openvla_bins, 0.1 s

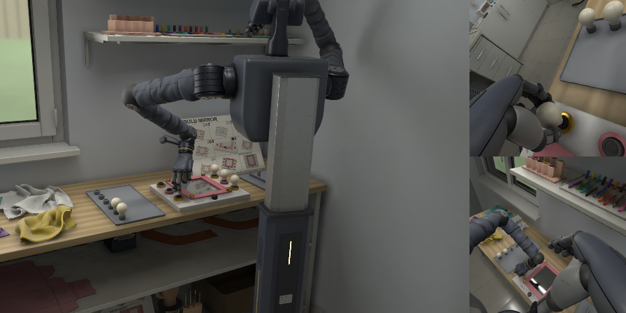R 100 -468 1757, -30 94 -16, -85 -19 49, 96, tips 15 -12 123, 21 106 124, 4 106 125, -13 107 122, -28 104 102. L -226 123 1883, -4 96 28, 11 -28 96, 26, tips 15 -25 124, 24 -68 126, 6 -65 125, -10 -41 64, -21 -40 58. Base. Camera 1503, 5 -96 -28

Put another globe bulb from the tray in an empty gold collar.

128 128 128 128 128 128 255 128 128 128 128 128 128 128 128 128 128 128 128 128 128 128 128 128 128 128 165 138 66 128 128 128 128 128 128 128 128 128 128 128 128 128 128 128 128 128 128
